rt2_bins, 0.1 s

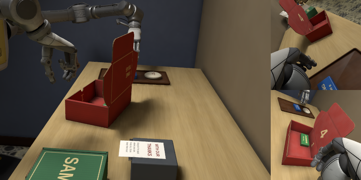R 591 -228 192, 0 0 -100, 51 86 0, 29, tips 15 28 134, 26 73 135, 7 73 135, -11 43 72. L 605 437 109, 0 0 -100, -35 94 0, 104, tips 9 10 133, 25 -111 135, 6 -113 135, -11 -113 131. Base. Camera 1029 -963 473, -25 90 -35, 96 29 6

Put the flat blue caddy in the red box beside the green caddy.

0 128 128 128 128 128 128 183 128 128 128 128 128 128 128 128 128 128 128 128 128 128 116 128 128 130 0 128 128 128 128 128 128 128 128 128 128 128 128 128 128 128
